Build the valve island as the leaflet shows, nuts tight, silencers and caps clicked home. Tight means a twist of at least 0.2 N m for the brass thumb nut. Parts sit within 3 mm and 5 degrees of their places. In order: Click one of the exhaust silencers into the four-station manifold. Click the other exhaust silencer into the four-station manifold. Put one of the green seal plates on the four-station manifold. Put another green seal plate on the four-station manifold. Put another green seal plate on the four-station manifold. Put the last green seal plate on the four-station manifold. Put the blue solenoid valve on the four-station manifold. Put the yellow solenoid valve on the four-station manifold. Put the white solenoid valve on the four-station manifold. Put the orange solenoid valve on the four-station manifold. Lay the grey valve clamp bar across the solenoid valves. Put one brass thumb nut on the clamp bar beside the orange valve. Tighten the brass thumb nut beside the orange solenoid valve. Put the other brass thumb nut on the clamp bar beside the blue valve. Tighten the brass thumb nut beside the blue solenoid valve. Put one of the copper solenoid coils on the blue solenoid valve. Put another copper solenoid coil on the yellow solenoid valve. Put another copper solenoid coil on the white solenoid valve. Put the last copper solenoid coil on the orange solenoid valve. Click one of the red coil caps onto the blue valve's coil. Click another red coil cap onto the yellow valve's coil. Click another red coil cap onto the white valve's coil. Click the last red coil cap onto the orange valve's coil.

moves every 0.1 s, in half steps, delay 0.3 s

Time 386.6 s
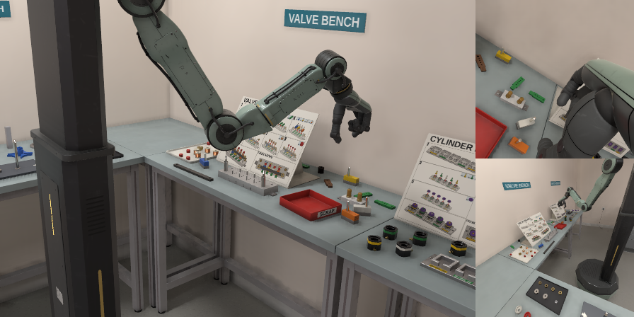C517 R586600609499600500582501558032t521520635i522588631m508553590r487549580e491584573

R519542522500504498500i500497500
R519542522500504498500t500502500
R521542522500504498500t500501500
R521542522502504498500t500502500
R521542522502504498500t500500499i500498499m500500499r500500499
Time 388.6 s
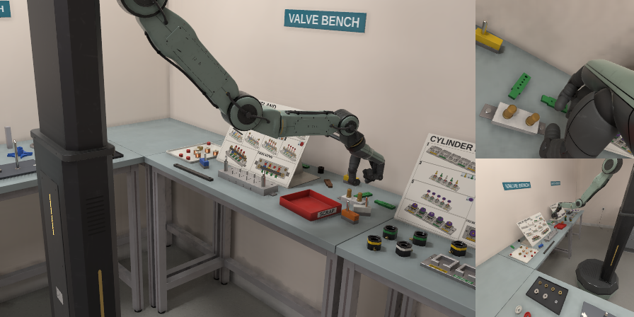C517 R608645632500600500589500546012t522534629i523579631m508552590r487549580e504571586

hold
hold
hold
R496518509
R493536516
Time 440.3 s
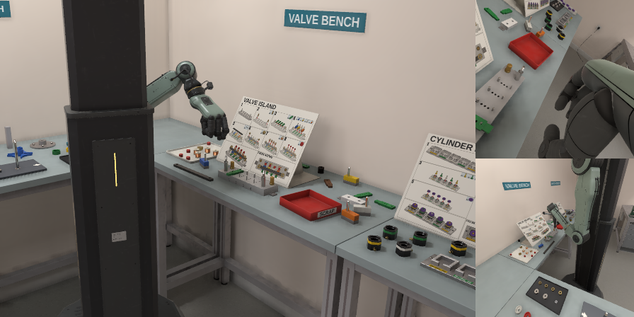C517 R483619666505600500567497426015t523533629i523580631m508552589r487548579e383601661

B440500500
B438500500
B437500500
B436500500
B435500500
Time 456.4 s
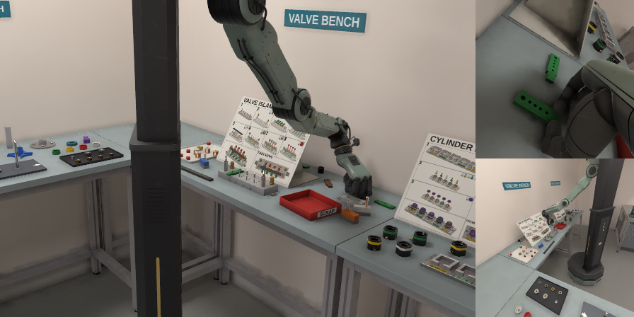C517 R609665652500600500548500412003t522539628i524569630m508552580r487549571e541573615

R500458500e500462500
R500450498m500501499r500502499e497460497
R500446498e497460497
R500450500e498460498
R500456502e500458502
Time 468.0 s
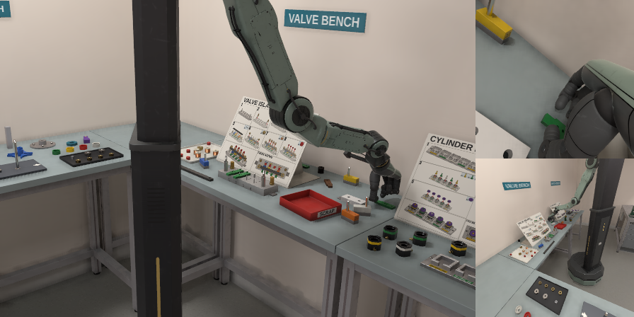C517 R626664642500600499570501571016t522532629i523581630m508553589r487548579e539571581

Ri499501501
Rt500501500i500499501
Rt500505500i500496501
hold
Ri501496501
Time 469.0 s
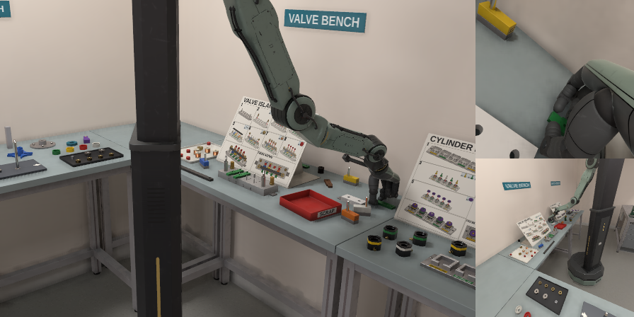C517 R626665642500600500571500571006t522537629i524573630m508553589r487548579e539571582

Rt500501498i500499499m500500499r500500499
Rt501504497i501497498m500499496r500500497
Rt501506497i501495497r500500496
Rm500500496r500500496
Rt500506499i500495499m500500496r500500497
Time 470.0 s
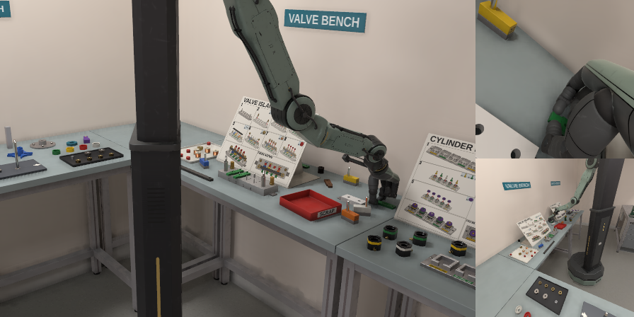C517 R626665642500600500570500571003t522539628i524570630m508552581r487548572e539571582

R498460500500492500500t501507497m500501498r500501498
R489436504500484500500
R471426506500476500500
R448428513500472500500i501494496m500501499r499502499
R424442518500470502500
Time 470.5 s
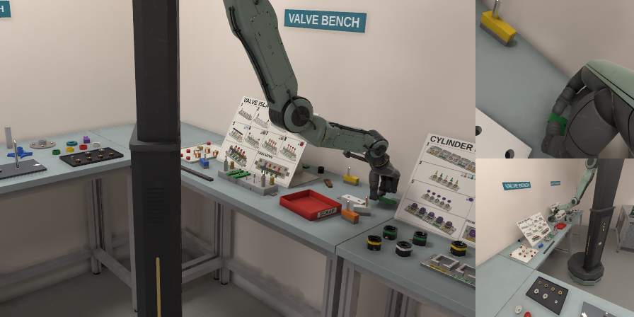C517 R624657642500600500565500576003t522539629i524569631m508553576r487550569e535573579

R411460523500468502500
R403476525500468502500
R399488526498468502500
R399492526498468502500
R397492526500468502500
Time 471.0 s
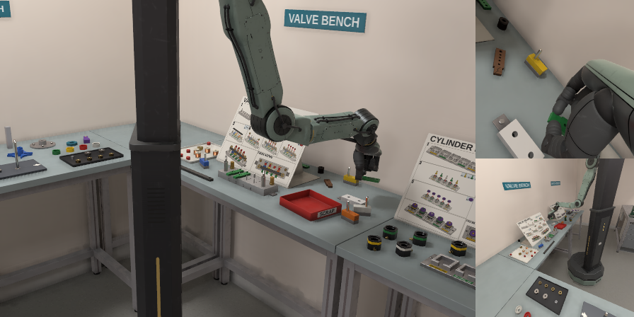C517 R604643647501600500542500591003t522539629i524569630m508554576r486552568e521578574

R397492526500468502500
R399494526500468502500
R399494526501468504500
R397494524501468504500
R397492526500468502500
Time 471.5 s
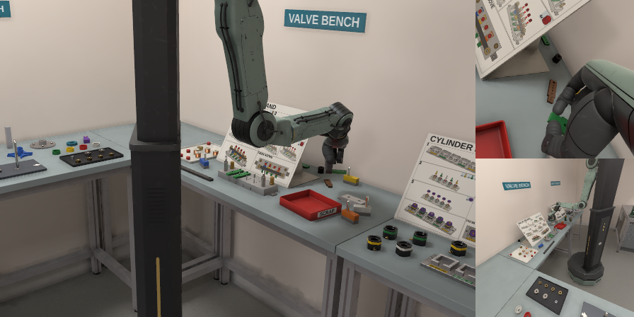C517 R576641654502600499513501599003t522539629i524569630m508554576r486552568e510581570

R397492526500468502500
R397492526500468502500
R399494526500468502500
R399492526500468502500
R397494526500468502500
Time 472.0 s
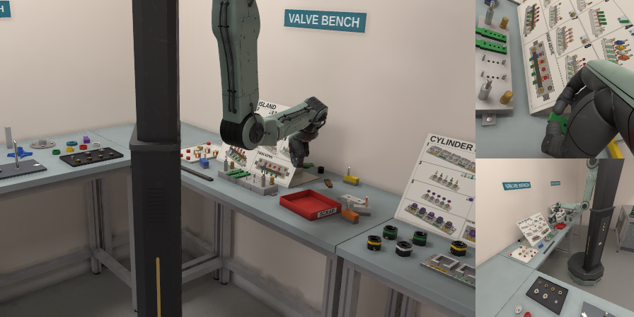C517 R548639661501600499483501599003t522539629i524569630m508554576r486552568e503582566

R397496526500468502500
R399506524501468504500
R405520523501468504500
R422544519500470502500
R444562516500472502500
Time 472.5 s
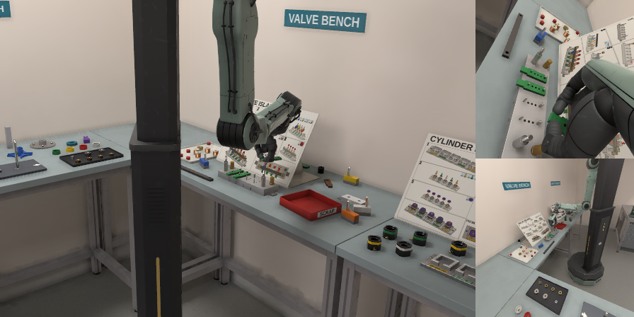C517 R521638668502600499454501589003t522539629i524569630m508554576r486552568e501582567

R471562508502478502500
R488552503502484502500
R498530500502492502500
hold
hold
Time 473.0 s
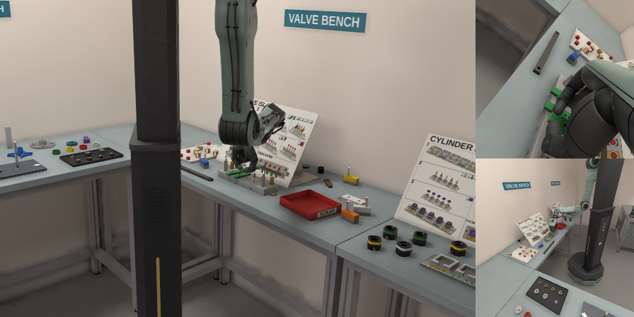C517 R508652671501600500435501576003t522539629i524569630m508554576r486552568e502581572

hold
R500502500498494500500
R498506498498490500500
R498508500500492500500
R500510500
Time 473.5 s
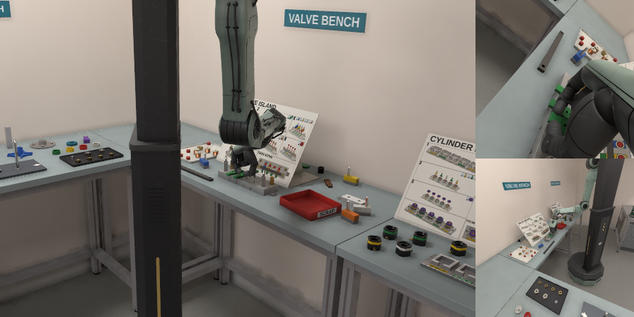C517 R508653671501600500433501574003t522539629i524569630m508554576r486552568e502581573

R502508498
R502504498
R502502500
R501502504
R499502504
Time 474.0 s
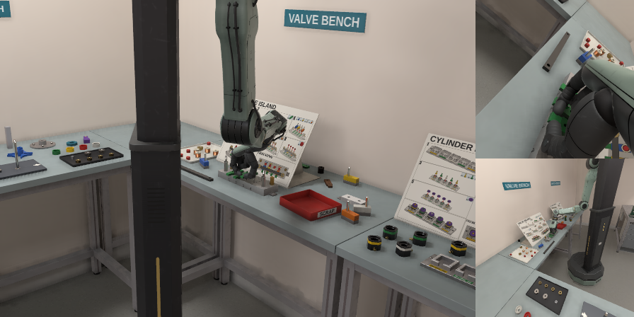C517 R508655671501600500430501572003t522539629i524569630m508554576r486552568e503581574

R497502503
R498502498
R497502497
R500502498
R500502500
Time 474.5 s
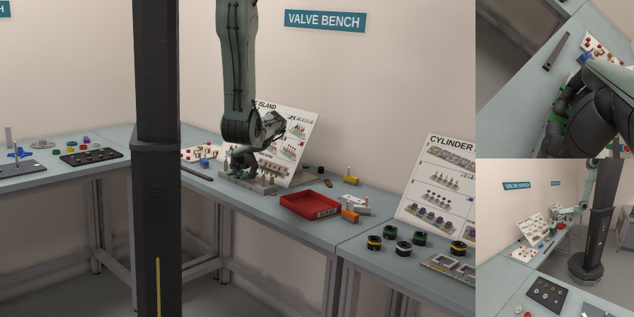C517 R508656671501600500430501572004t522539629i524569630m508554576r486552568e503581574

hold
hold
R500502500
R500504500
R500504500
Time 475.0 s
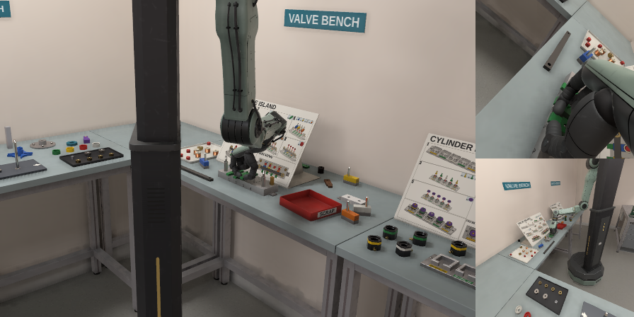C517 R508656671501600500430501572004t522539629i524569630m508554576r486552568e503581574

hold
hold
hold
Rt501503499i501496499
R500502500t501500500i500499500
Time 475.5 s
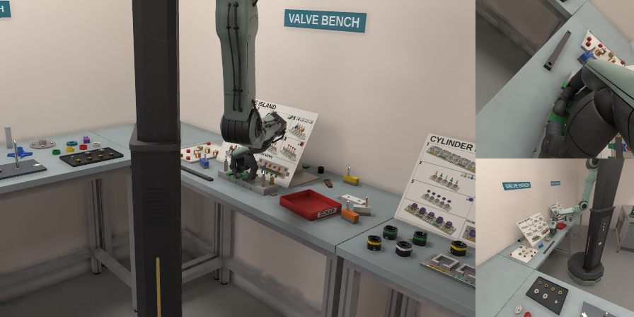C517 R508657671501600500430501572004t522539629i524569630m508554576r486552568e503581574

Rt500499500i500501500
R500502500
Rt500499500i500503500m500500501r500499501
Rt500496500i499507500m500499506r500498505
R500498500t500495500i499508500m500499507r500499506
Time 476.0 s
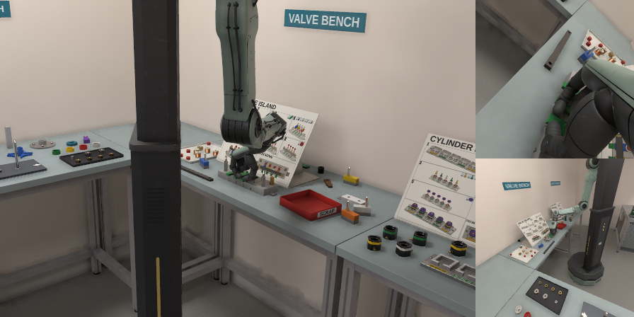C517 R508657671501600500430501572005t522538629i524570630m508554576r486552568e503581574

Rt500498500i499505500m500500507r501499506
Rm500500507r501499506
Rm500499506r500498505
R502496498t500502500i500499500m499499504r500499504
R504480499t500505500i501495500
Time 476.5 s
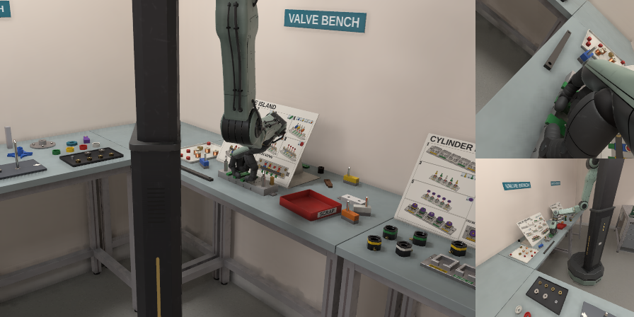C517 R508657671501600500430501572012t522535629i523578630m508553585r487550576e503581574

R510460500m500500501
R529442500502502500500i501495500
R551430499504502499500i500495500
R569430497506502499500t500501500i500495500
R582432499506502499500t499501500i500495500
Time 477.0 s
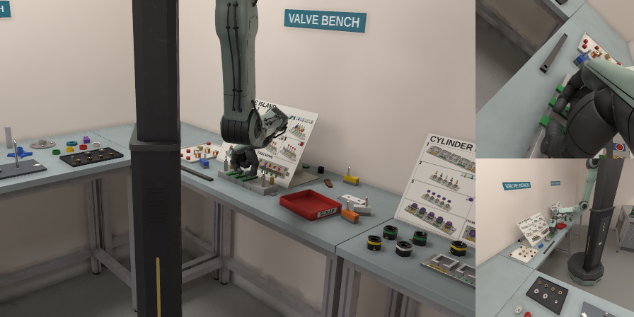C517 R511649671501600501431500572004t522539629i524573630m508552589r487549580e503581573

R588436499505502497500t500504500i501495500
R590438499503502497500t500504500i501495500
R589440497503502497500t500505500i500496500
R590440499505502497500t500504500
R590440501505502497500t500504500i500499500
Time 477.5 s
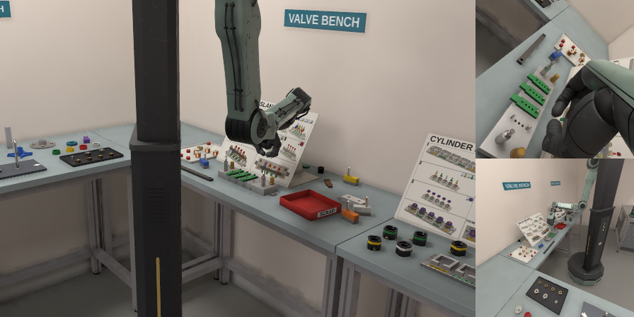C517 R532630671503600507432497573000t522543629i525565631m508552589r487549580e508580576

R590440501503502497500t500505500
R593444506503504497500t500501499i500498499
R595448512504504499500t501502498i501497498m500500497r500500497
R594450518505502497500m500500496r500500496
R593456525505502497500t500502499m500500496
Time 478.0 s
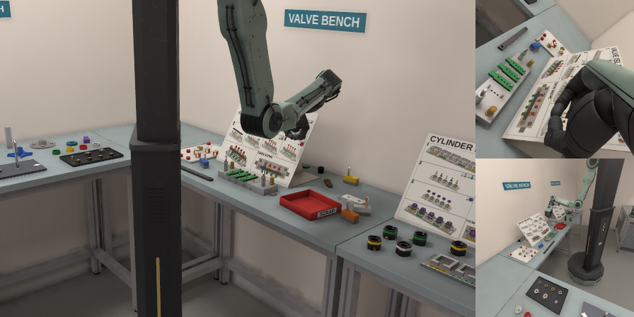C517 R557614671505599512434494575000t522548629i525564631m508552589r487549580e520577584

R593460531505502497500t500502499m500500497r500501497
R594464535505502497500m500500497
R590468540505502497500r500501498
R582474539505504497500r500500499
R566478533
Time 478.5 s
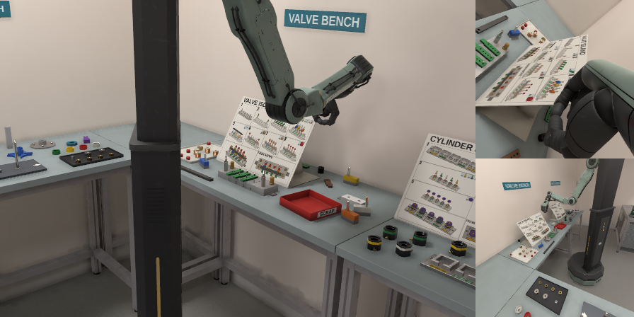C517 R584602679507598518435491576000t522547629i526563630m508552584r487550574e539567595

R548484524503502497500
R525490513
Rt500501499i500498499
R500500498502500498500
hold
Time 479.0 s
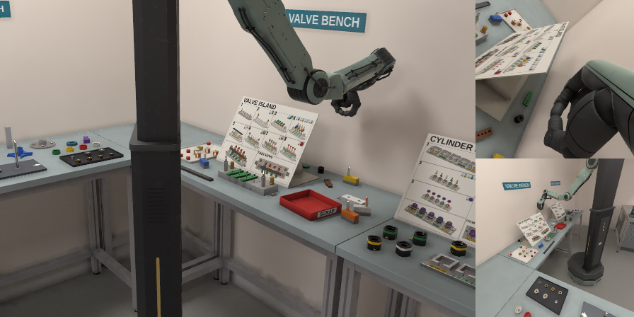C517 R600597687508598520436490576000t522547629i526563630m508552583r487550573e552556602

hold
R500506500e500506500
R500514500e500516500
R500524500e500526500
R500534500e500534500
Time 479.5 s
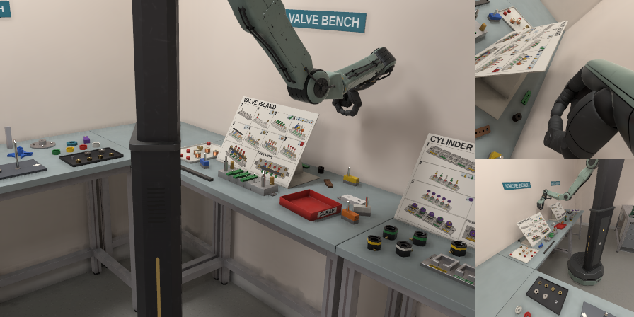C517 R600597686509597521436490576000t522547628i525563630m508552583r487550573e551557602

R500542500e500540500
R500550500e498542500
R500548500e498542500
R500544500e500542500
R500540500e500542500
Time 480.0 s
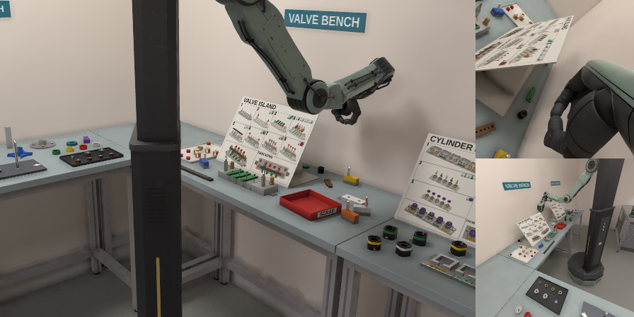C517 R600608686509597521436490576000t522547628i525563630m508552583r487550573e551566602

R500540500e500542500
R500540500e500542500
R500542500e500542500
R500542500e500542500
R500544500e500542500
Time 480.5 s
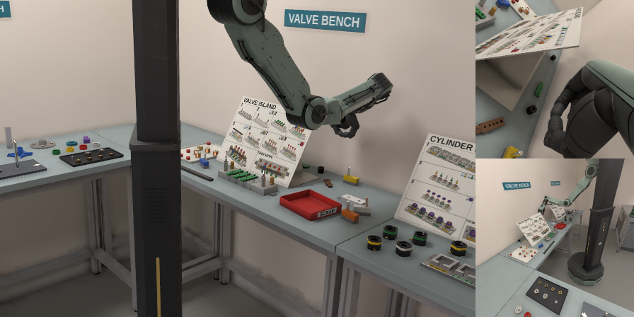C517 R600620687509597521436490576000t522547628i525563630m508552583r487550573e551578602

R500540500e500542500
R500538498e500542500
R500540498e500542500
R500540500e500542500
R500542500e500542500
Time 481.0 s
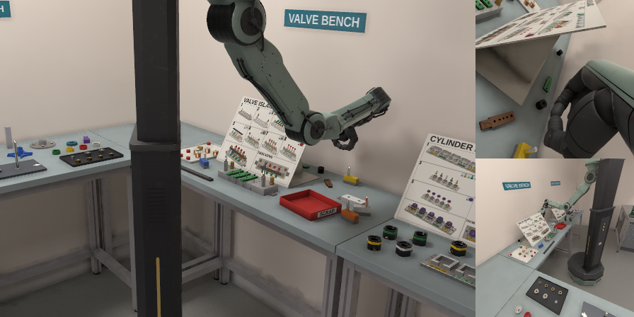C517 R600631687509597521436490576000t522547628i525563630m508552583r487550573e551590602

R500542500e500542500
R500544500e500542500
R500540500e500542500
R500540500e500542500
R500536500e500542500
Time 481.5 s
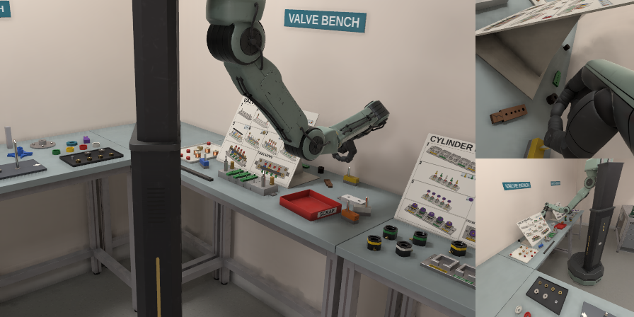C517 R600643686509597521436490576000t522547628i525563630m508552583r487550573e551601602

R500528500e500540500
R500518500e500528500
hold
hold
hold
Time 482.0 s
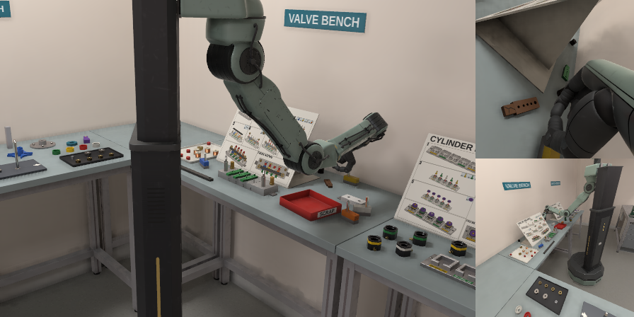C517 R600652687509597521436490576000t522547628i525563630m508552583r487550573e551612602

hold
R496508509
R492514520500498500500i500499499
R488514529498496502500
R485514536498496502500
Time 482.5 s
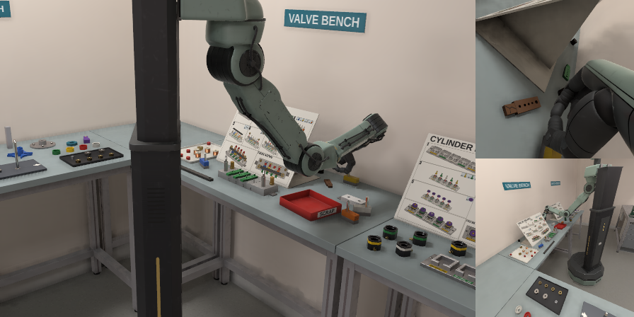C517 R600653687509597521436490576000t522547628i525563630m508552583r487550573e551612602

R482514539498494502500
R478516540498494502500
R474514542498496502500
R472514541498498502500
R472512539500498502500
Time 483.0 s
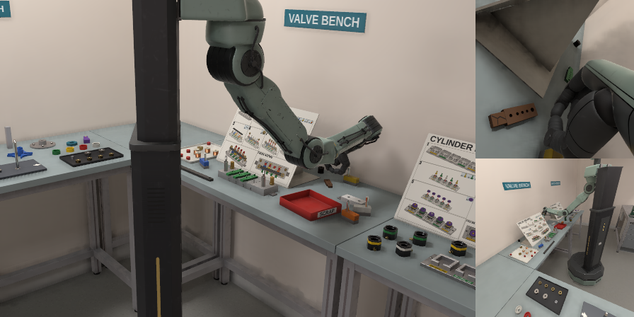C517 R595657697506598520433489573000t522547628i525563630m508552583r487550573e552607609

R472512539501498504500
R470508539501498506500
R469506537501498506500
R467504538501498506500
R467502538501500506500
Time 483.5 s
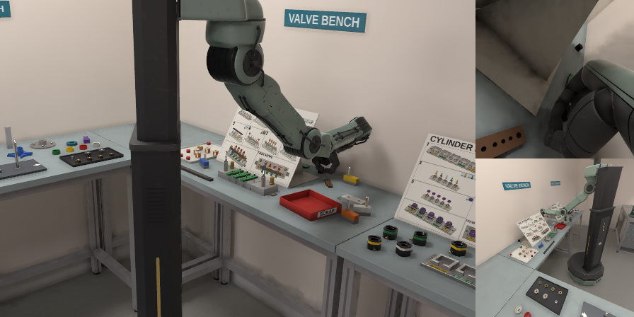C517 R587660708502598519432487572000t522547628i525563630m508552583r487550573e552601617

R467500538503500505500
R467500538503500505500
R468500540507498503500
R470500539510496500500
R477502538515494493500
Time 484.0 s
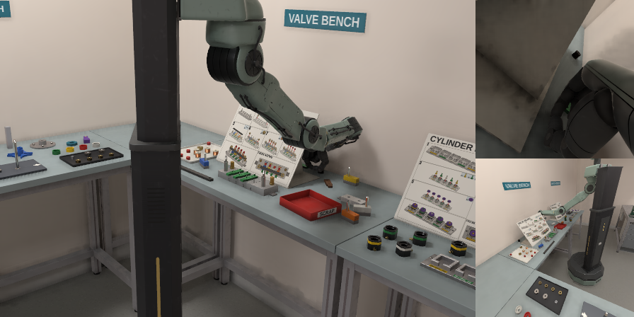C517 R578661719496598520432483571000t522547628i525563630m508552583r487550573e551596624

R484500540519492486500
R491500535519492484500
R497498531519492484500
R500500527517494486500
R500502518516494488500
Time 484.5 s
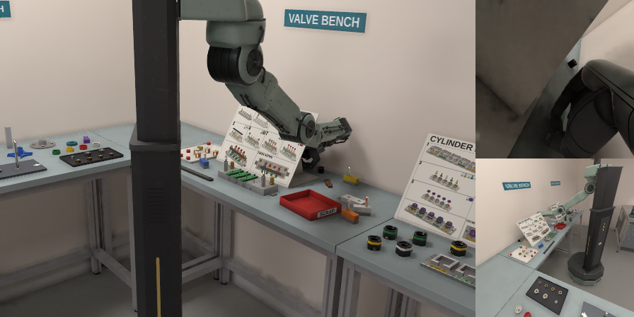C517 R572661730502594533426479564000t522547628i525563630m508552583r487550573e547594628

R501500514514494491500
R500498510511496494500
hold
hold
hold
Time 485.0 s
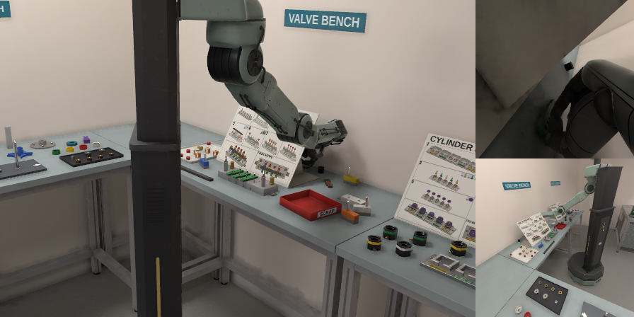C517 R573661736510588546421479557000t522547628i525563630m508552583r487550573e546595628

R500506500
R500510500
R500510500
R502510498i500498500
R500510492497502503500t501503499i501496499
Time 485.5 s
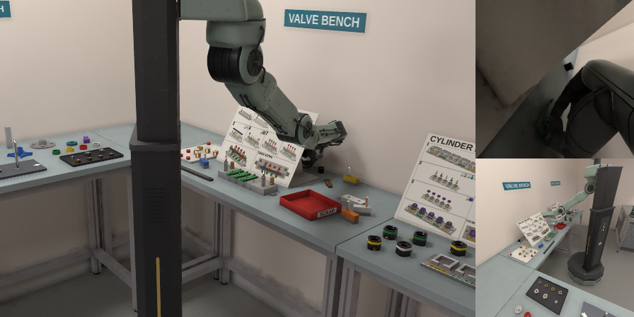C517 R573662736510588546420479557000t522547628i525563630m508552583r487550573e546595628

R499510486489506506500t501505498i501494497m500501497r500501498
R500510480486506509500i501494497m500500496r500501497
R499510476484506512500r500501497
R501508475484508512500m500501497r500501497
R501508475485508514500r500501497
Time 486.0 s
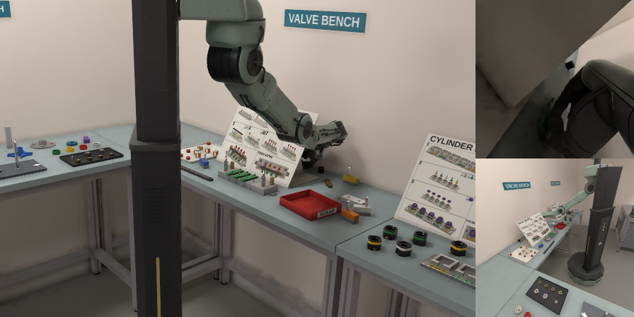C517 R572662734507591541423479560000t522548627i525563630m508553580r487551572e546595628

R501508475485506514500m500501498
R503508475486504513500
R505508476488504509500m500500499
R507508476489502506500
R510508479490500502500
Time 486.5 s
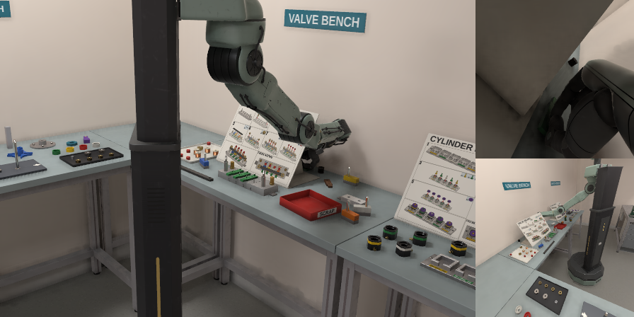C517 R573663727499596528430479568000t521548627i525563630m508554576r487552568e548594627

R509508484492500500500
R506508490
hold
R501508496
hold
